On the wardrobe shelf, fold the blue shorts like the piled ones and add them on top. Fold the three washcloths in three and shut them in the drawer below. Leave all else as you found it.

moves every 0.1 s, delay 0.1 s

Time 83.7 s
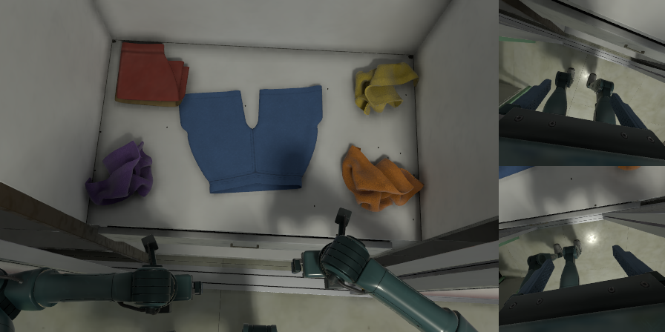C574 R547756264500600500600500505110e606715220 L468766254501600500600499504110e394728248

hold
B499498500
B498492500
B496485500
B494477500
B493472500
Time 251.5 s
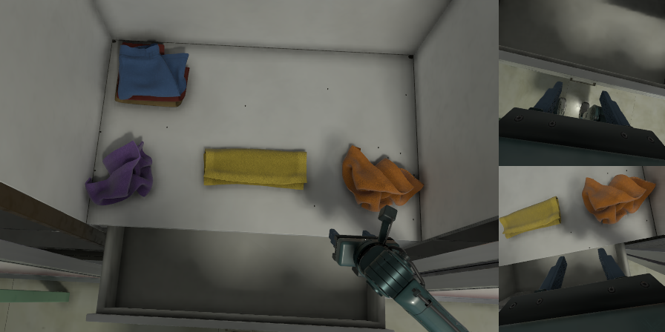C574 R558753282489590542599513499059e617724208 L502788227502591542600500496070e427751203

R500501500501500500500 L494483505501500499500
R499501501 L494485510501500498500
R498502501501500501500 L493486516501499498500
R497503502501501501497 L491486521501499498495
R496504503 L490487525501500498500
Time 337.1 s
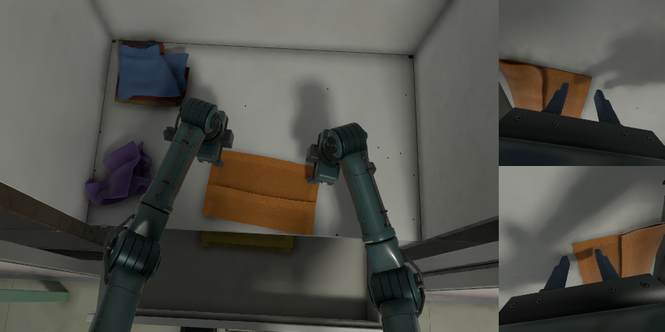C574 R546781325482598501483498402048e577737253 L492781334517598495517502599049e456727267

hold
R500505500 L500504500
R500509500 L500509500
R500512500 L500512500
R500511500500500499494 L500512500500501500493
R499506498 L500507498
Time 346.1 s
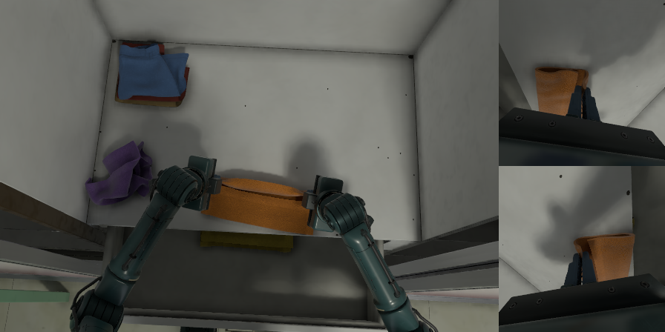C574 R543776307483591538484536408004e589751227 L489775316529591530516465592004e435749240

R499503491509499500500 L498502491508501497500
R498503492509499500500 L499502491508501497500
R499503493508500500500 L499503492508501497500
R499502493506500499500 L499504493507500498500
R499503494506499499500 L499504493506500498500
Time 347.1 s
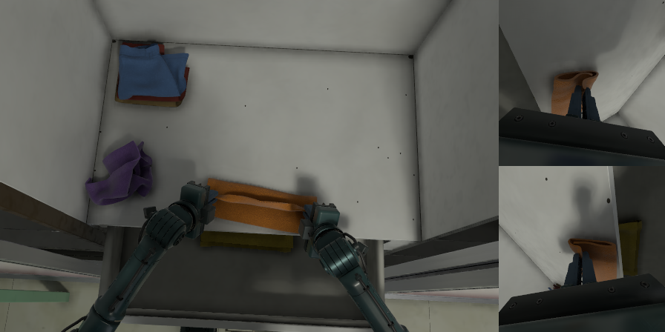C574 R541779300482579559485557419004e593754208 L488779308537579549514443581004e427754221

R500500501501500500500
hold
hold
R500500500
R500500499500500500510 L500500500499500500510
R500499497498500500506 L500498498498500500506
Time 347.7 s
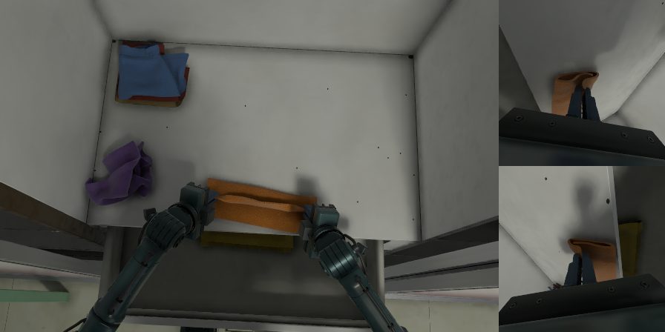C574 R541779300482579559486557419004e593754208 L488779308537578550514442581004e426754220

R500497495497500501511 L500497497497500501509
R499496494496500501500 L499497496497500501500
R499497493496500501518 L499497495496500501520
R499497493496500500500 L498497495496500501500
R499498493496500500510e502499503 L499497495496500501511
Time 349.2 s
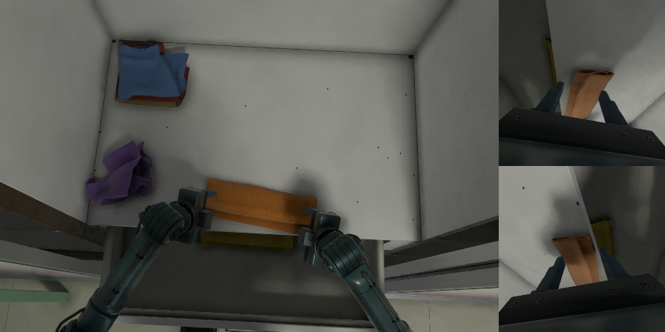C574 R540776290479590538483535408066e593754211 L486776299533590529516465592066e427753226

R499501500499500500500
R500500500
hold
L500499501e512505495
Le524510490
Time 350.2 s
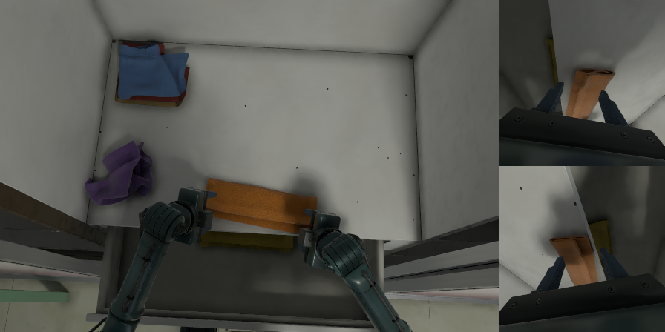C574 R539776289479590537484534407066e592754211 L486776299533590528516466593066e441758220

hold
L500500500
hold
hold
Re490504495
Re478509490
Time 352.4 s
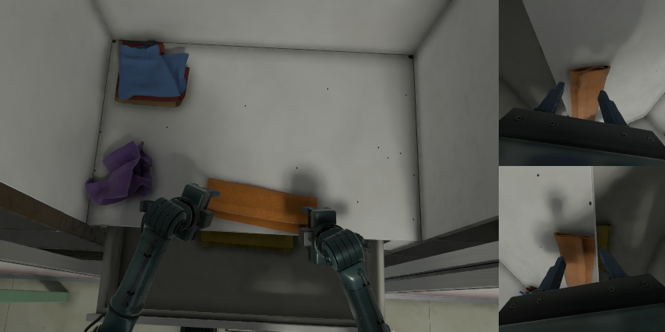C574 R540775291480591536506538408063e580758210 L486774300531591527537462585063e439756224

R501498503502487494497 L500498504504513505497
R501498504502487494500 L501498504504513505500
R501499504502487494496 L501498504504513505500
R502499504502487494500 L500499504504513505500
R501499504502487494500 L500500504504513505500
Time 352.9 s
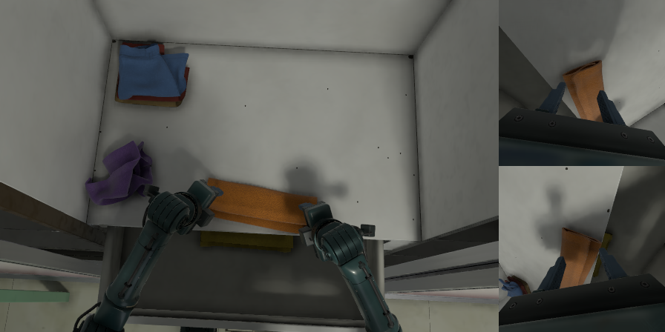C574 R541774293482592535532539414063e585756215 L486773302529592527560461570060e435754229

R501499504502487495500 L500500503504513505500
R501499504502487495500 L500500503504513505497
R501499504502487494500 L500499504504513505500
R502500504502487494497 L500500504504513505500
R502501503502487494500 L500501504504513505500
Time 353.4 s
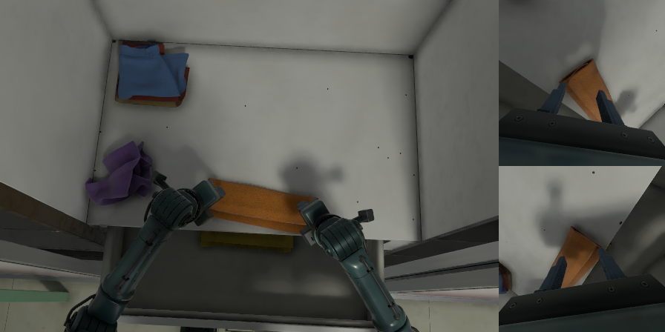C574 R541773295484592535556538426059e590754219 L486773304527592527578463550057e431752233

R501501504502487494500 L500501504504513505500
R501501504502487494500 L500501504504513504500
R501501504502486494500 L500502504504513504500
R501501504502486494500e510492508 L500502503504513505497
R501502503502487494497e510492508 L501502503504514505500
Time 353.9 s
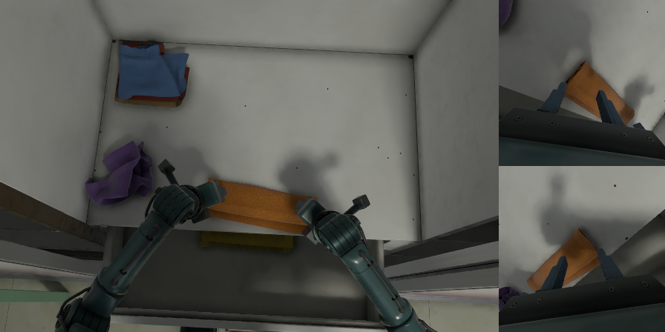C574 R542774297486593535576533444056e594751223 L486774306525593528590467527057e428749236

R501503504502487494497 L501502504504513505500
R502503504502487494500 L500503504504513505500
R501503504502487494500 L500503504504513505500
R501503503502487494500 L500503504504513505500
R501504503502487494500 L500504504504513505500
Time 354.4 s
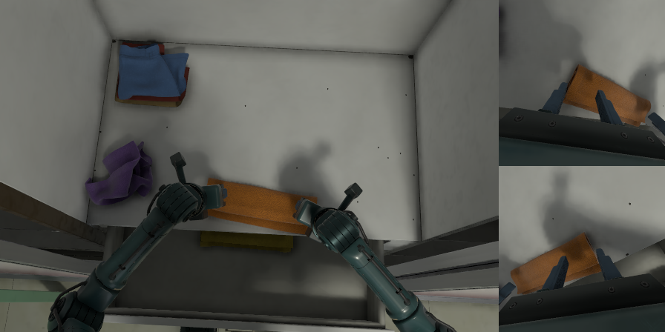C574 R542775299489593536590525465053e598747226 L487775308523593529597475502054e426747239

R501504504502487494500 L500505504504513505500
R501503503501491496500 L500503503503509503500
R501501501500496498500 L500501501502504501500
hold
hold
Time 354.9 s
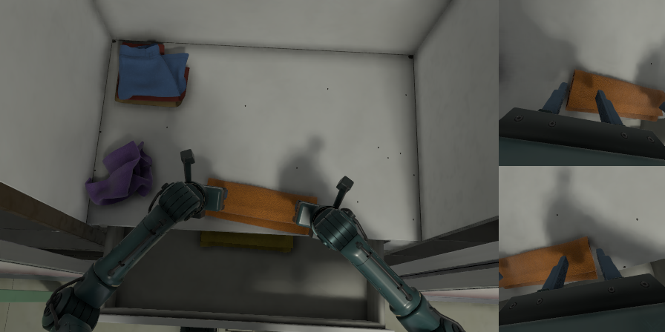C574 R543777300490593536597517483053e600745228 L487777310522592531597482483054e424745241

R500503500 L500503500
R499507500 L501507500
R499509500 L501509500
R500508500 L501509500
R500508499 L500509500
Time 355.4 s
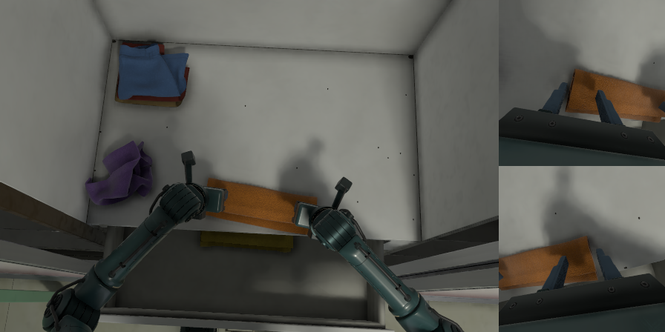C574 R543779300490593536597517483053e600746228 L487779310522592531597482483054e424746240

R500509499 L501509499
R499509499 L501508499
R499508500500500500494 L501508499500500500493
R498505500500500501500 L501505500500500499500
R497502500501500502489 L502502500499500498493
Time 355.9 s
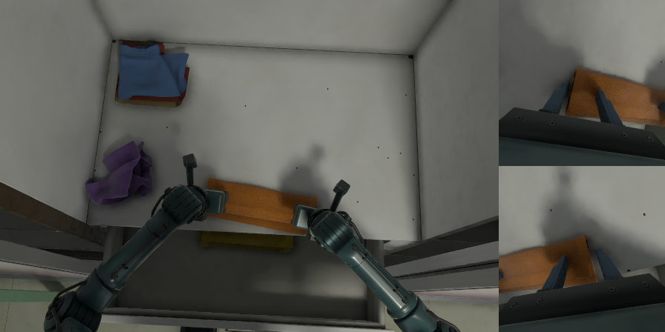C574 R543783300490593536597517483053e599747226 L487783310522592531597482483049e425746239

R498501500501500502500 L503501500499500498500
R498501501500500502495 L503501500500500498494
R497501501500500502500 L503501499500500498500
R497501501500500502494 L502501499499500498495
R497501500500500503500 L503501499499500498500
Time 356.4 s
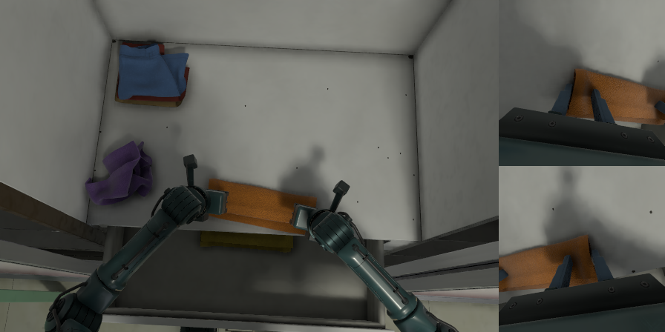C574 R541784300487592537596521483037e599747225 L489784310526592531596479483037e425747238

R497502500500500502495 L503501500500500498494
R497501500501500502500 L504501500500500497500
R497502501500500502494 L503501500499500498495
R496502501500500502500 L503501499499500498500
R497502501500500502500 L503501500500500498500
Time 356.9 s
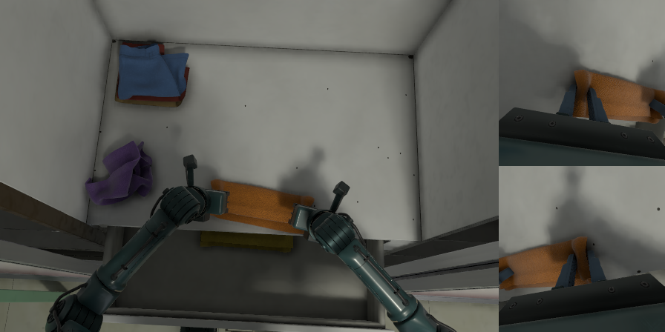C574 R539784300482591538595526483021e599748224 L491784309530591530595474483022e425747237

L502502500500500499497
hold
hold
R499502500500500500490 L500501500500500500490
R499502500500500500490 L500501500500500500490
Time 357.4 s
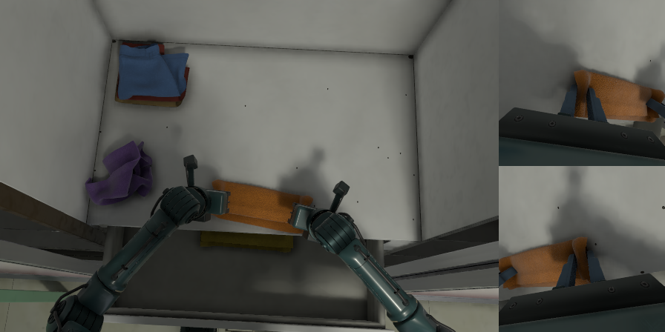C574 R539784301481590538595528483021e599748224 L491784309531590530595472484020e425748237

R499502500500500500490 L500502500500500500493
R501502500499500500493 L500503500499500500493
R501503500499500499493 L500503499499500500494
R501504499499500499494 L500503499500500501494
R501504499500500499494 L500503499500500501495
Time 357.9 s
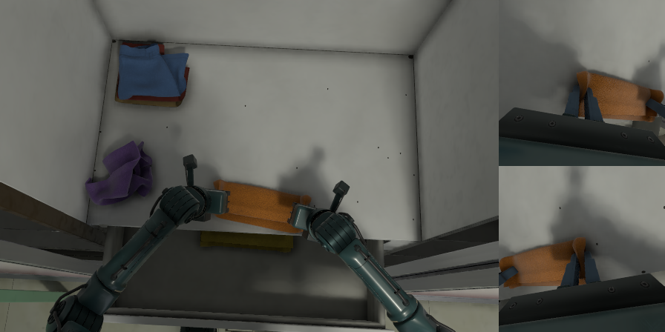C574 R538783301480590538594528483011e599748224 L491783309532590530594472484011e425748237

R501504499499500499494
R501504500499500499500
hold
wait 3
Re496504496
R501505499e486510490
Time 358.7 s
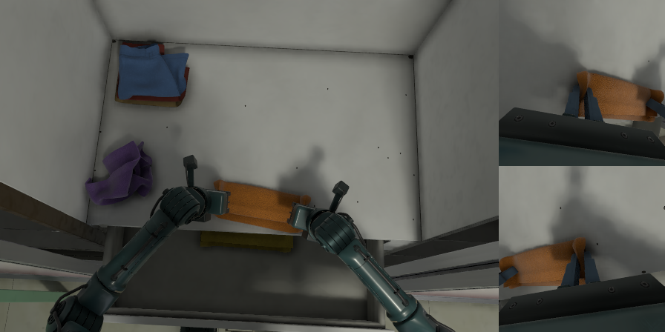C574 R538783301480590539595528484011e599748224 L491783309532590530595472484011e425748237

Re477515485
R501505498e472516484
Re471515484
R501505498498500499500e477511489
hold
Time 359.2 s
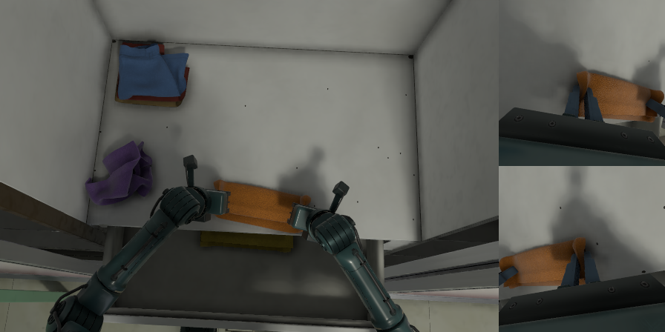C574 R538783301480590540594528483011e588754217 L491783309532590530595472484011e425748237

hold
R501501498 L500498499
R501496498499500499500 L499494499
R501493498500500499500 L499491499500500500500
R501491498 L500489498501500500500
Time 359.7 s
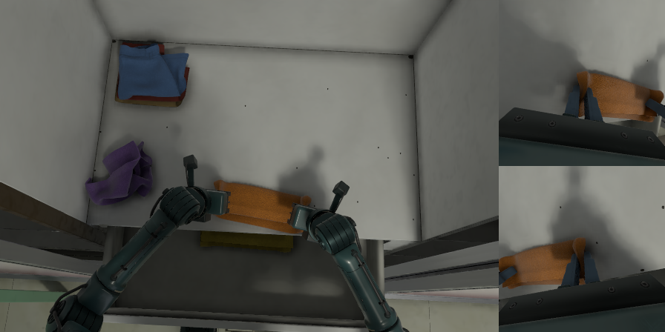C574 R538782300480590539595528483010e585755217 L491782309532590530595472484010e425748237

R501489498501501500500 L500488497
R502488497 L500489497
R503489495501500499500 L502489494502499500500
R505489492502499499500 L504488491502498500500
R509488487502499499500 L507488485502498501500
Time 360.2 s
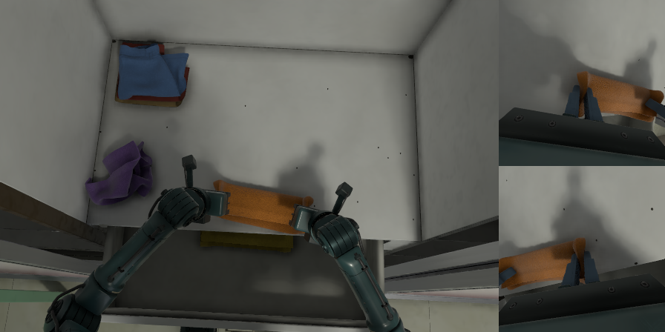C574 R539776299481590540595527483010e586755217 L492776307532589532595472483010e424747237

R512489484502499499500 L511489482503498501500
R513491483502499498500 L512491480503498501500
R513494483502499498500 L512494480502497500500
R512497482501499498500 L512497479501497501500
R512500482500498498500 L512500479501498502500
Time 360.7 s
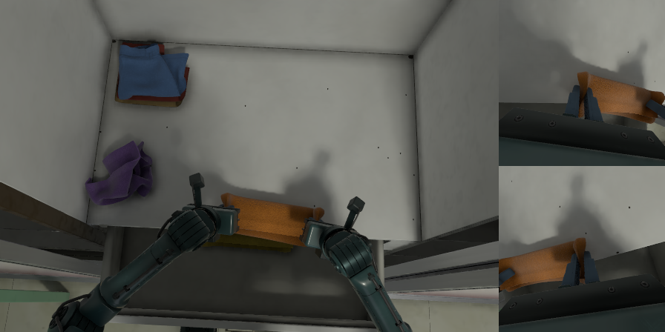C574 R545771291482588543596526486010e592754209 L497771298530588537595474486010e426750233

R513501482500498498500 L512501477500498502500
R514502481500497498500 L512502477500497502500
R513503480500497498500 L512502476500497502500
R513503482500497498500 L512502477500497502500
R512503483499498498500 L511503479500498502500
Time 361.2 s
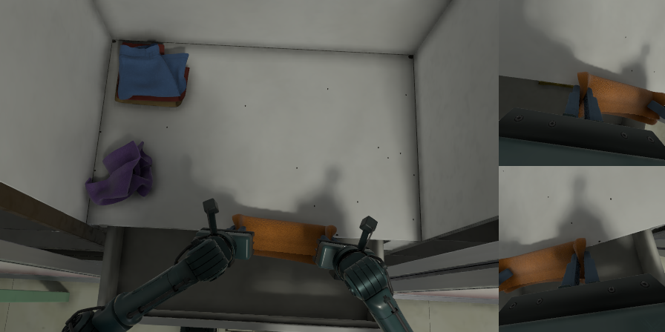C574 R551772281483589543597523490010e600752199 L504772286525589538597477490010e431753229

R511504485499498498500 L510504481500498502500
R510506487498498498500 L509506484499498503500
R510508488497497497500 L509508485498498503500
R509510489496498497500 L508511487497499503500
R509513489496498497500 L507513487496499503500
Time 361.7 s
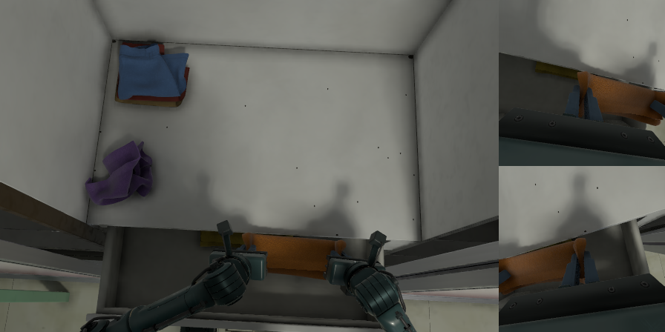C574 R557775273485590540598520493010e606748192 L509775276521590538598480494010e436756225

R508516490496498498500 L507515489496499503500e506501498
R507517491497498498500 L506516490497499503500e505501498
R506517493497498497500 L505517492497500503500
R505517495496498497500 L504517494496500503500
R504516497495498498500 L502517496496500502500
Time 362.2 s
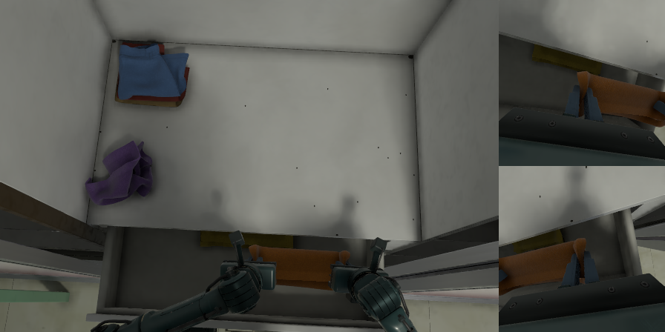C574 R561783268487593534599515495010e609746188 L513782270516593532599485495010e440757223

R503516498495499498500 L501516498495500502500
R502516498495499498500 L501516498495500502500
R502516498495499498500 L501516499495500502500
R502517498494499499500 L501517499495500502500
R502517498494499499500 L500517500495500502500
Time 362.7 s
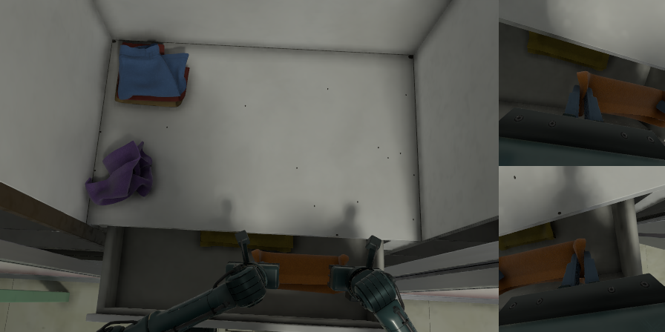C574 R562791267489596525599512496010e608747190 L514791269513596524599487496010e442757223

R501517499495499498500 L500517500495501502500
R501516499495499498500 L500517500495501502500
R501516499495500498500 L499516500495501502500
R501515499495500498500 L499515500495500503500
R501515500496499498500 L499515500495500503500
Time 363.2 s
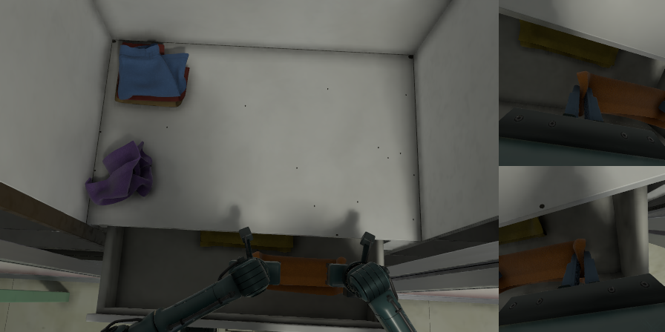C574 R562800266491598515599510496010e605749193 L515800268511598515599490496010e444757223

R501514500496499499500 L499515500496500502500
R501514499497500499500 L499514501497500501500
R501513500497500498500 L499513501498500502500
R501513500497499498500 L499513500497501502500
R501513500497499498500 L498513500497501502500
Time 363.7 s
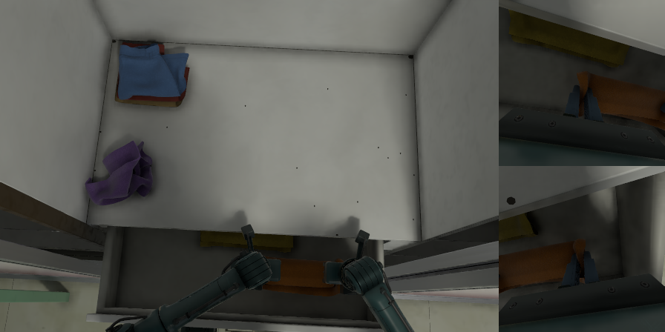C574 R562808266493599509600508496010e603750195 L515808268508599508600492497010e447757224

R500513500497500498500 L498513501497500502500
R501511500497500498500 L498511501498500502500
R501506500 L499507501
R501502500
hold
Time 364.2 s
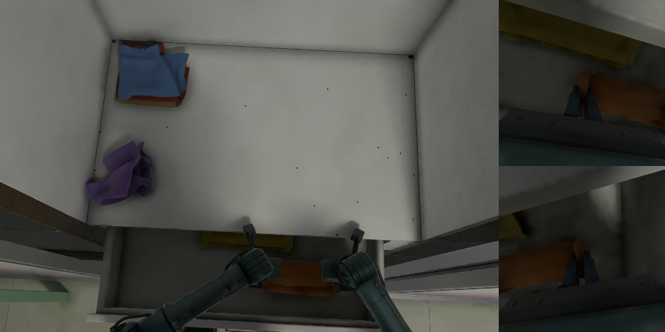C574 R562814266495600503600505496010e601752198 L515814268506600504600494496010e449757225

hold
R501505500 L499504501499500501500
R501509500 L499509501
R501512500 L498512501
R501512500 L498512501
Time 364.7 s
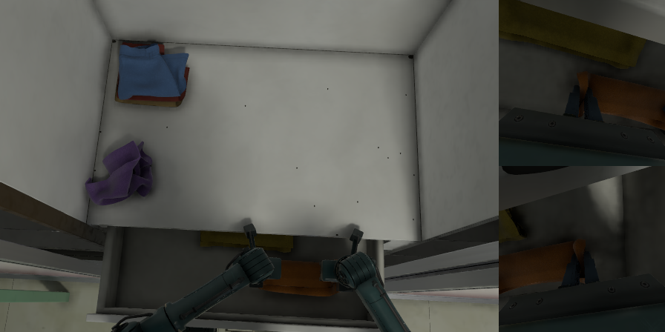C574 R562817267495600503600505496010e600752198 L515816268506600503600494496010e449757225

R501512500 L499512501
R502510499499499499510 L498511501500500501510e500499503
R504505500499499498500 L496506501
R505500500500500496509 L494501501500500501506
R505497500500500495500 L495498500500500501500
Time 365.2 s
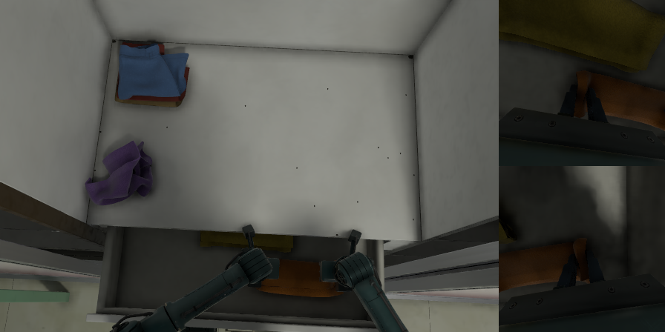C574 R563821267497600502600504496023e599752199 L514821269505600503600495496023e450757225

R505497500500500495511 L495498500500500502512
R506497501500500495500 L494498501
R506497500500500495514 L495498501500500501515
R505497500500500495500 L495498500500500501500
R505497500500500495515 L495498500500500502514
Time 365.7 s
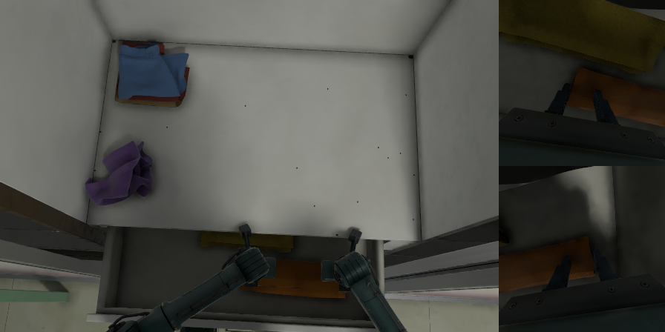C574 R566820266506600502600494496046e599752199 L511820269503600503600497496047e448757225

R505497500500500496500 L494498500
R505497500499500496500 L494498500500500501500
R504498500500500497500 L496499500500500501500
hold
hold
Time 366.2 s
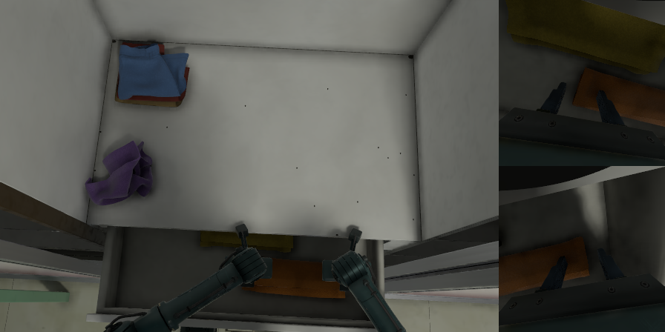C574 R569818266512599502599488496058e599752200 L508820269500600503600500496058e446757225

hold
R499493500502500501500 L500492500503500499500
R499485500505499502500 L500483500507500498500
R498480500507499502500 L500478500508500498500
R497479501507499502500 L500478500508500498500
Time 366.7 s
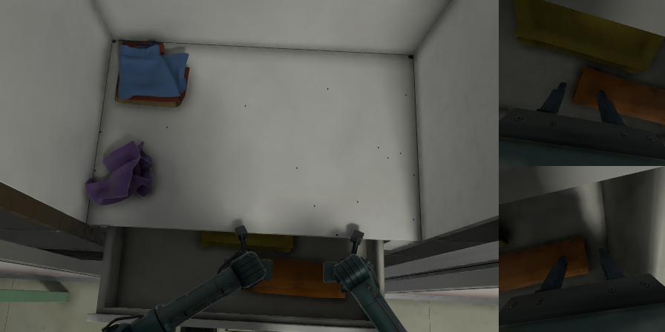C574 R568814266511599507599490496058e601751199 L509815269502600509600498496058e445757224

R497479501507500502500 L499477500508500498500
R497477501507500502500 L498476500509500498500
R496476501508499502500 L498475501510499498500
R496474503509499503497 L498474501511499498500
R495473504509500503500 L496472503511499497500e486498498
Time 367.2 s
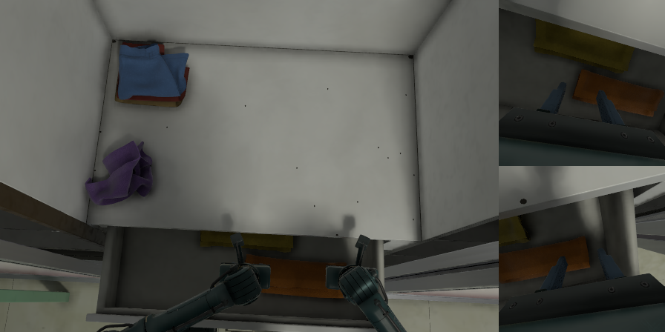C574 R566802267507598521600494496058e605749193 L508802269505597525600495497058e439757221

R494472506509500502500 L495472504511500497500
R493473507510500502500 L493473506512499497500
R492474508510500503500 L492474506511499498500
R492476509508500504500 L490476508509499499500
R491477512507500506495 L488478511508500499500
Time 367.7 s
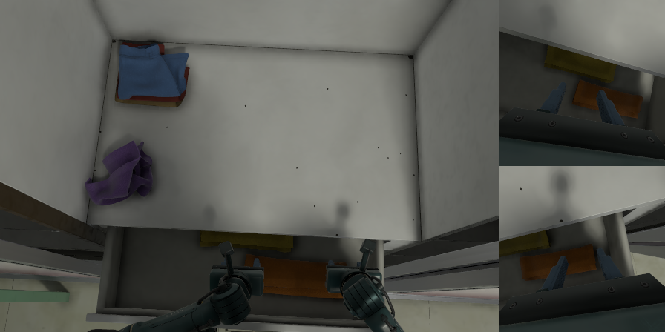C574 R563788270502593537600500496055e607747190 L504787271509589545600491497058e432756219

R489479515507500506500 L485480514507500499500
R488480516507500506493 L482481516506499500500
R488482518506501506500 L481482517506499500500
R488483518506501506500 L481484517506499500500
R489485518506501506500 L480487516504500501500e483492507
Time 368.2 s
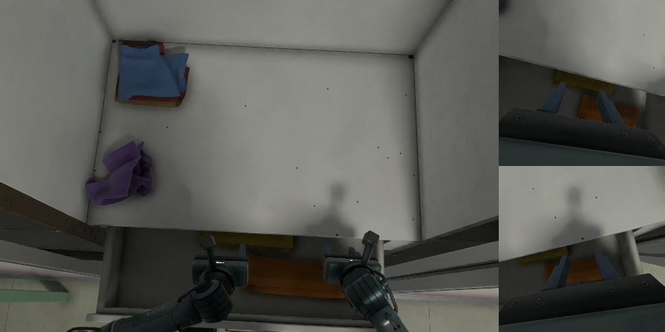C574 R557777278492587548599512496047e606748192 L495777279510583555600491496058e425754220

R490485518505501505500 L481488515503500502500e485491509
R490487518504501504500 L481489515502500502500
R490487518504500504497 L480489515501500502500
R490487519504500505500 L479490515501500503500
R492488520504501505500 L479491515502499503500
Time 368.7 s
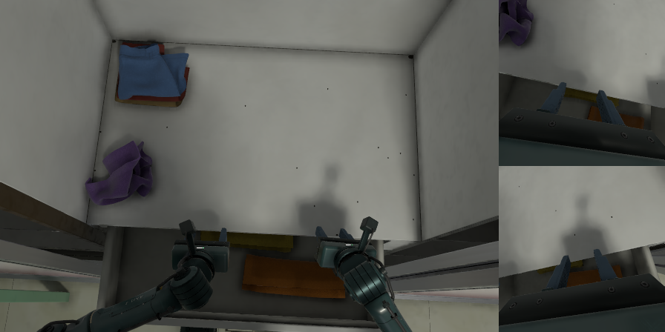C574 R552769287485582555598521496044e602751199 L485771287507581559600494496058e417749224

R492489520504501505500 L479492515
R492490520504501505500 L479493515501500502500
R492491520504501504500 L478494515502500503500
R493492520504501504497 L479496514
R496495513 L486498509
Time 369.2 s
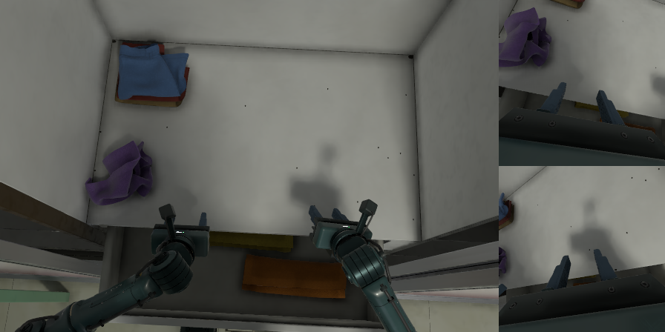C574 R548764298479576561596529496044e597753206 L474767295503579561600499496058e410744226

hold
R500500500 L500500500500500501500
hold
hold
hold
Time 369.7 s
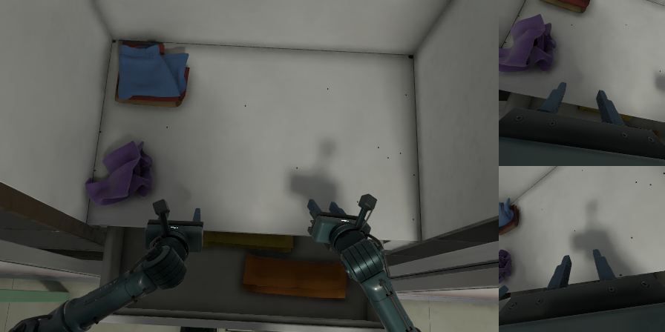C574 R547763300478575562595531496041e596753208 L472766296502579561600500497058e408743226

L496500502500494497500
L493500503499489494497
L491501503498486493500
L491501503498486493497e503503498
L491501503498486493500e503503498
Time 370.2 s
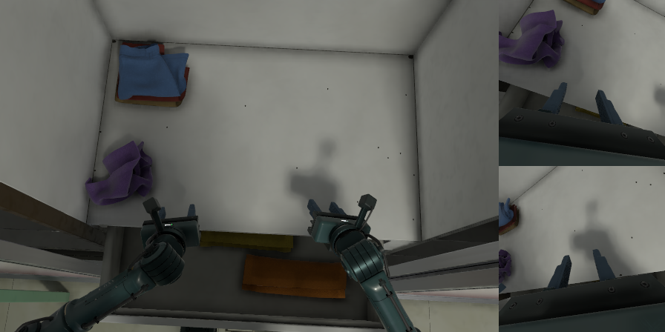C574 R547763300478575562595531496041e596753208 L469767297499580560599492512054e409744225

L491501503499486493500e504504497
L492501503499486493500e505505496
L491501503498486493497
L492502503498486493500
L492502503498486493500
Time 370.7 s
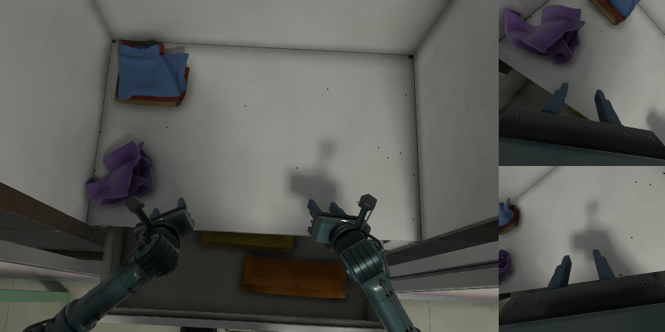C574 R547763300478575562595531496041e596753208 L464767299495582557591480537051e411746223

L492501503499486493500
L492501503499486493497
L491502503498486493500
L492502504498486493500
L492502504499486493500
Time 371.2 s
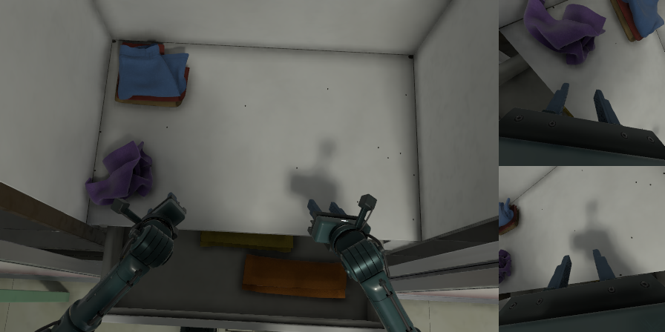C574 R547763300478575562595531496041e596753208 L459768301492585552575470559048e415749221

L492502503499486493500
L492503503498486493500
L492503503498486493496e506503501
L492503503498486494500
L492503503499486494497
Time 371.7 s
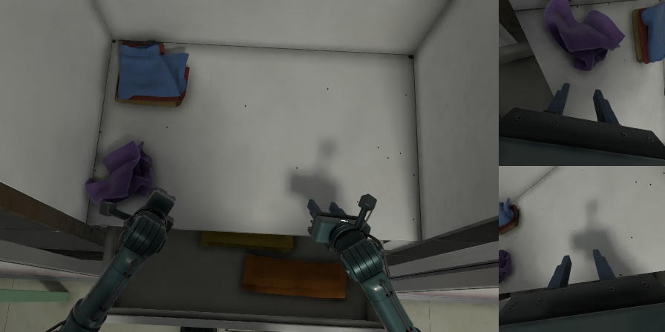C574 R547763300478575562595531496041e596753208 L455770302491588547553464577044e419751221

L493504504499486493500
L493505503498486493500
L492505503498486493500
L493505503499486493497
L493505503499486493500
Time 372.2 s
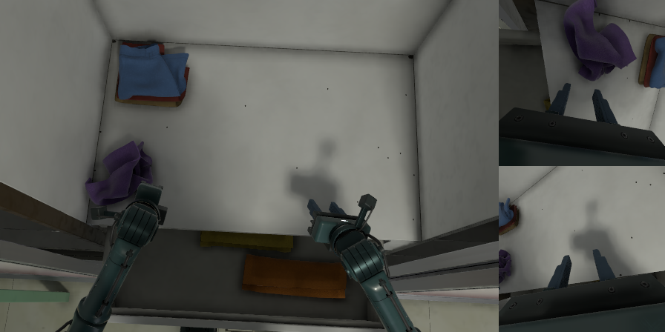C574 R547763300478575562595531496041e596753208 L451772304491590542526461589039e424753221

L493505503498487493500
L492506504498487493500
L493505504499487494500
L496503502499491496500
hold
